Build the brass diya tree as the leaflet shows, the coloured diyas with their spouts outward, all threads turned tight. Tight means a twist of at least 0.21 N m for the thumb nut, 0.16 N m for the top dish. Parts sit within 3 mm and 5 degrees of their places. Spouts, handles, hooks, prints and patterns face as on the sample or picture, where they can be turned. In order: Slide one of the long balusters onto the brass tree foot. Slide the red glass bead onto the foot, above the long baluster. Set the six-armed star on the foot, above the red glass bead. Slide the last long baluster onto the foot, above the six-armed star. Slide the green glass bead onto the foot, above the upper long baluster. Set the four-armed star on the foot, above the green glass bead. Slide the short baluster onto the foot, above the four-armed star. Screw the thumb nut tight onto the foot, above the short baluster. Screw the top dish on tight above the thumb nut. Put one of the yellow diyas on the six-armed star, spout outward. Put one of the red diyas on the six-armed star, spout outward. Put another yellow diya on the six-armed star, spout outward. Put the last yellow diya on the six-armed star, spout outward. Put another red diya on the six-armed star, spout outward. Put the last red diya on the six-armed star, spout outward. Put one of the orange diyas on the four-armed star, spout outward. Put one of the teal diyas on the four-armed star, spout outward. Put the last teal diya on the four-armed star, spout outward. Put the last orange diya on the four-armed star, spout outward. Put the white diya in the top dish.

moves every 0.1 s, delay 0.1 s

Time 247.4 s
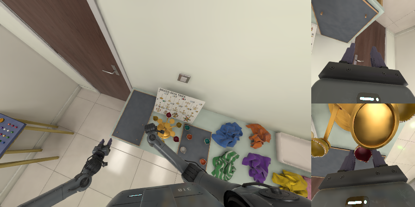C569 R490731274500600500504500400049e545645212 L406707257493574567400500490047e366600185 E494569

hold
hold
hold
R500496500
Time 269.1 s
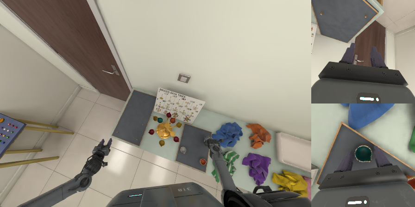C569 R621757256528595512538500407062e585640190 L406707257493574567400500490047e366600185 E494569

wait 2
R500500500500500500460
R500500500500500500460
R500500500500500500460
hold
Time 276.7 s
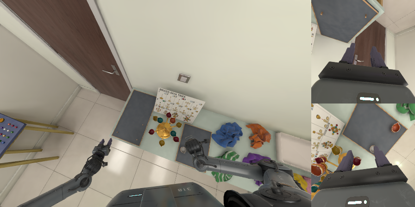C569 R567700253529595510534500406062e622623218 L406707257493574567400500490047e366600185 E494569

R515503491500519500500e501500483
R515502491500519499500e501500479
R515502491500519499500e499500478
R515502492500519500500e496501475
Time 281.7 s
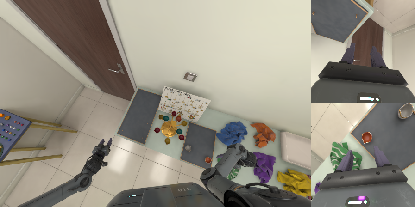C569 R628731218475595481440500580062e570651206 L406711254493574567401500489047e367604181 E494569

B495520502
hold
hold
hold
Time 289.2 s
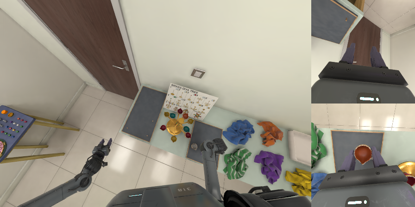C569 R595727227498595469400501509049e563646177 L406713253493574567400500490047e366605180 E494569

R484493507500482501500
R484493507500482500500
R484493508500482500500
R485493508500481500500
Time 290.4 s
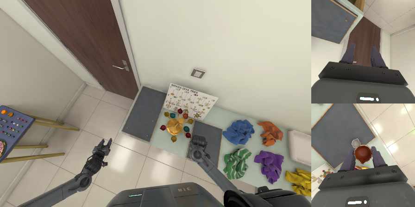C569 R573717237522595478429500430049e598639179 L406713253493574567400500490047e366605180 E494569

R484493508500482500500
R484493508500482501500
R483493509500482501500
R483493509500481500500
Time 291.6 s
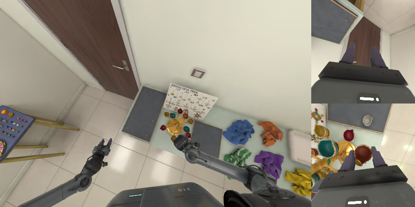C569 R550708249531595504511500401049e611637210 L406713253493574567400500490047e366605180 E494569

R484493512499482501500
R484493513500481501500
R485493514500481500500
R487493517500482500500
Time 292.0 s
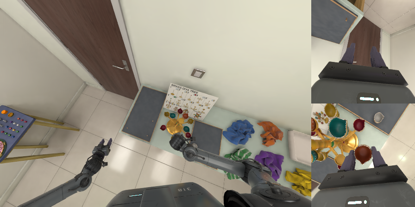C569 R543705255529595512539500408049e609638216 L406713253493574567400500490047e366605180 E494569

R487493517500482500500
R487493518500482500500
R488493520500481500500
R489493521500481500500
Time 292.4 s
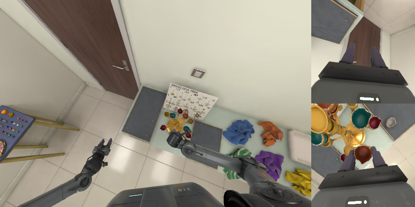C569 R537701263524595519564499423049e606640218 L406713253493574567400500490047e366605180 E494569

R489494521501482501500
R490500520501483501500
R492506517500485500500
R495511511500491500500
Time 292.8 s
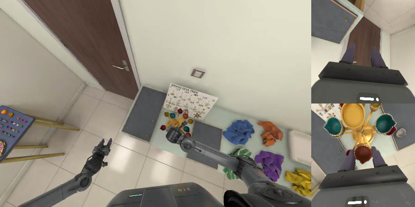C569 R533701271519595525580500440049e604641218 L406713253493574567400500490047e366605180 E494569

R498514504
R500510500
hold
R500500500500500500500
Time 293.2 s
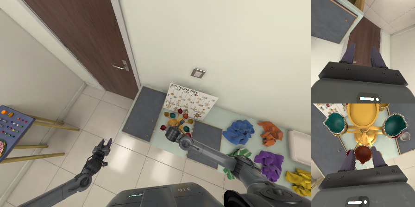C569 R532705273517595526583500444049e602642218 L406713253493574567400500490047e366605180 E494569

hold
R500500500
R501503501
R501506501500500500513
R501505500
R500502500
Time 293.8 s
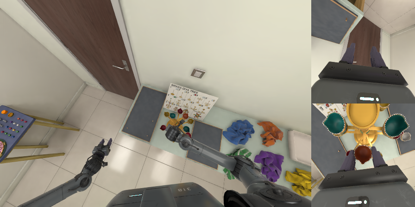C569 R532707273517595526583500444049e602642217 L406713253493574567400500490047e366605180 E494569

hold
hold
hold
R500498500
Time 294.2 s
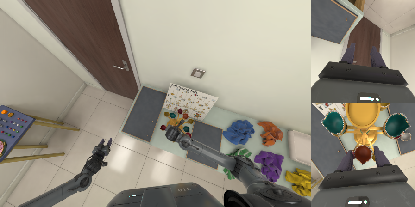C569 R532707273517595526583500444062e602642217 L406713253493574567400500490047e366605180 E494569

R500492500
R501485499
R506475496500498500500
R513470493500495500500
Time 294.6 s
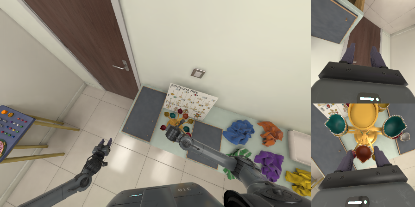C569 R533704273517595526583500444062e603642217 L406713253493574567400500490047e366605180 E494569

R526481486500489500500
R536498479500484499500
R541512475500482499500
R540520477500482500500e530470457
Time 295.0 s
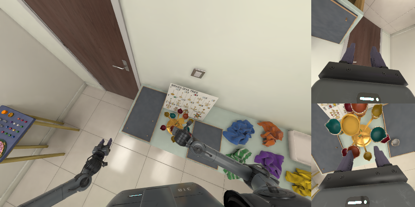C569 R545697266512595529592500461062e618631203 L406713253494574567400500490047e366605180 E494569

R536527478500484500500e521473460
R533533480500485500500e520474477
R531537483500486500500e520477494
R530540484500488500500e515482501
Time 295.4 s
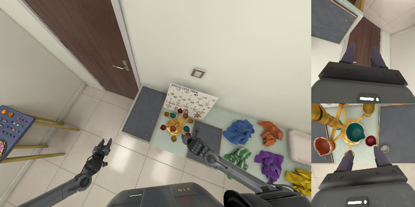C569 R560709261505595530599500485062e626620197 L405712257493574567400500490047e365605185 E494569

R528541483500488500500e510487502
R527541482500488500500
R528540482500488500500
R527539483500488500500
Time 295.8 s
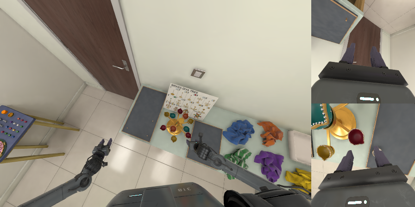C569 R574728249499595531600500504062e630616193 L406713253493574567400500490047e366605180 E494569

R526537485500489500500
R523533486500490500500
R516524490500492500500
R510515494500495500500
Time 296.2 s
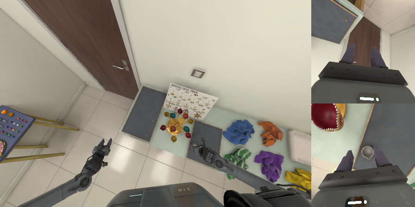C569 R585744242494595530598499520062e629618194 L406713253493574567400500490047e366605180 E494569

R505507497
R502502498
hold
hold
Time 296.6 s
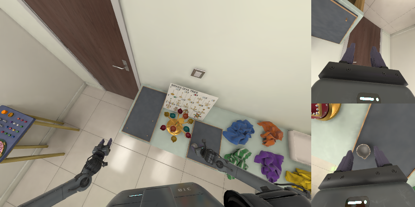C569 R587747241493595530597500523062e629618194 L406713253493574567400500490047e366605180 E494569

R500500500
hold
R500501500
R499505500
R499511500500499501500
R499518501
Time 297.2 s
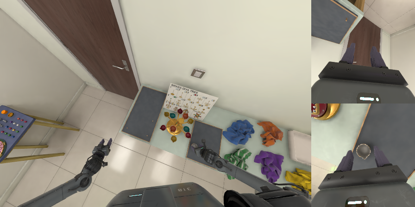C569 R586749241493595530597500524062e628620194 L406713253493574567400500490047e366605180 E494569

R499522501
R498520499
R499514499
R500507500
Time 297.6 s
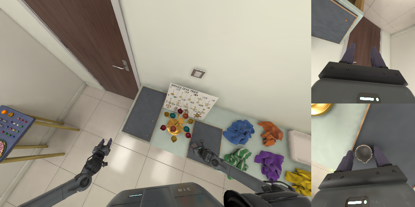C569 R586757241492595530597501524062e623626194 L406713253493574567400500490047e366605180 E494569

hold
hold
R501500500500500500460
R501500500500500500460
R500500500500500500460
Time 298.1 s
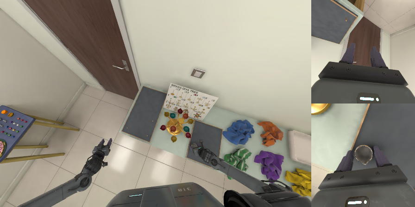C569 R586758241492595530597500524062e622626194 L406713253493574567400500490047e366605180 E494569

hold
hold
R500500500500500500460
R500500500500500500490
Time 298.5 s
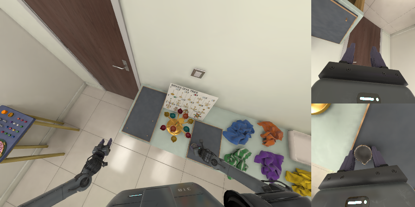C569 R586758241492595530597500524049e622626194 L406713253493574567400500490047e366605180 E494569

R500500500500500500490
R500500500500500500490
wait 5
R500492500
R500482500
R501469501
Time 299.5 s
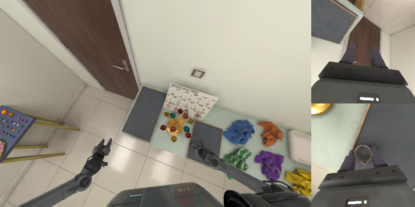C569 R586755241492595530597500524049e623626194 L406713253493574567400500490047e366605180 E494569

R500458501e524471499
R497451503500499500500e525466502
R494448506500497500500
R491447511500496500500
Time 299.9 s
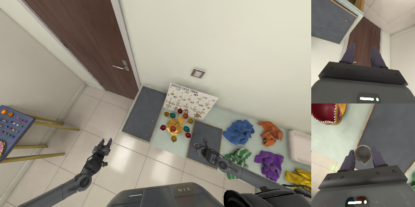C569 R585733242492595530597500526049e636609196 L406713253493574567400500490047e366605180 E494569

R487449514500496500500
R483451518500494500500
R480453521500493500500
R478456525500492500500
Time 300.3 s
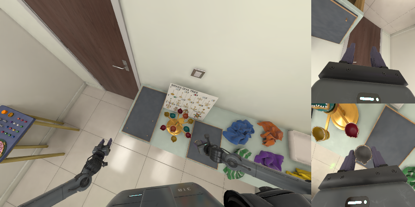C569 R577710255490595529594500534049e641596210 L405712257494574567400500490047e365605185 E494569

R476459527500491500500
R474461528500491501500
R472463529500491501500
R471466531499490500500
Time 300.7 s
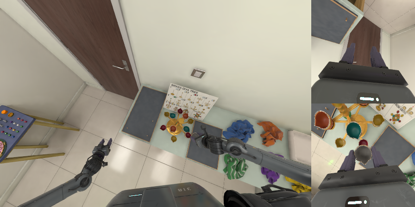C569 R567695265486595528589500545049e642594216 L405712257493574567400500490047e365605185 E494569

R470469532499489500500
R469472534500488500500
R467476535500488499500
R468486534499489499500e470529548
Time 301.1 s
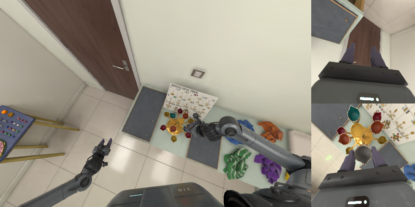C569 R551680282481595525579500561049e631613230 L405712257493574567400500490047e365605185 E494569

R472496530499490500500e477511546
R484507518500494500500e490499527
R494513506500497500500e499495509
R499510500e502496501
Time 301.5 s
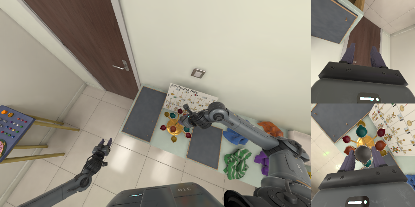C569 R545681286479595522573500569049e626615238 L406713253493574567400500490047e366605180 E494569

hold
hold
hold
R500504500500501500500
R500506500500501500513
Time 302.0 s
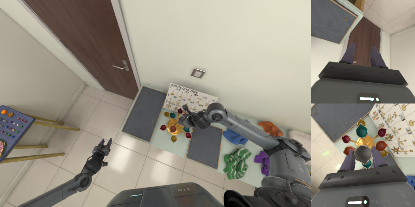C569 R545683286479595522572500569049e626615239 L406713253493574567400500490047e366605180 E494569

R500504499
hold
hold
hold
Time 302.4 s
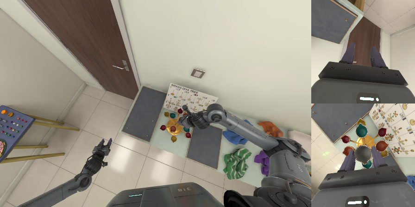C569 R545685286479595522573500569060e626615238 L406713253493574567400500490047e366605180 E494569

hold
hold
R500494500
R501487500
R507478498499500499500e506484511
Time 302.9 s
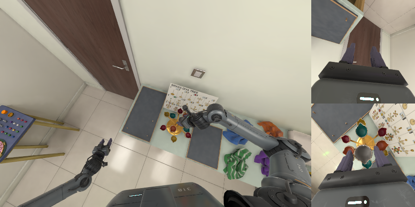C569 R545683286479595522573500569062e627614239 L406713253493574567400500490047e366605180 E494569

R514476494498500498500e512472513
R527494488496500496500e517470502
R537514481494500494500e518477489
R540523479493500494500
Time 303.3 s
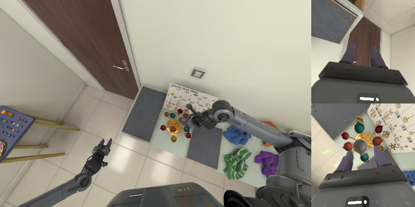C569 R554678282483597518573500569062e634603239 L406713253494574567400500490047e366605180 E494569

R540525480493500494500
R541525480493500494500
R541524480493500494500
R538522482494500494500
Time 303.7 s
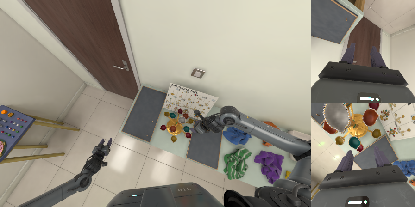C569 R569688274491599509573500568062e638598234 L406713253493574567400500490047e366605180 E494569

R532520484495500495500
R523514488496500496500
R515508493
R507504498499500499500
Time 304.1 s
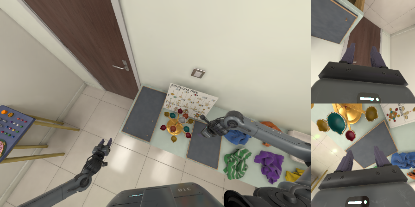C569 R584696267499600501573500569062e640594230 L406713253493574567400500490047e366605180 E494569

hold
hold
hold
hold
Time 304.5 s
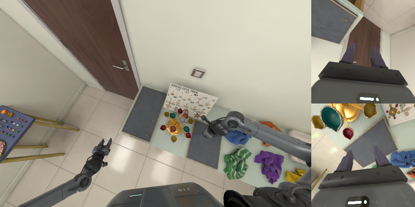C569 R585697266500600500573500569062e641594230 L406713253493574567400500490047e366605180 E494569

hold
hold
hold
hold
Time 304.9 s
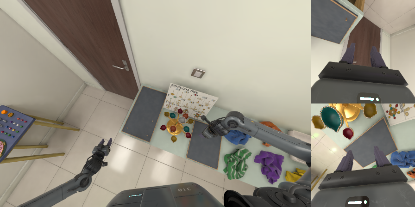C569 R585697266500600500573500569062e641594230 L406713253493574567400500490047e366605180 E494569

hold
hold
hold
hold
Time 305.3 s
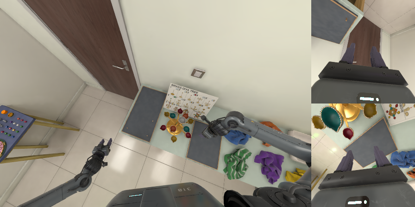C569 R585697266500600500573500569062e641594230 L406713253493574567400500490047e366605180 E494569

done
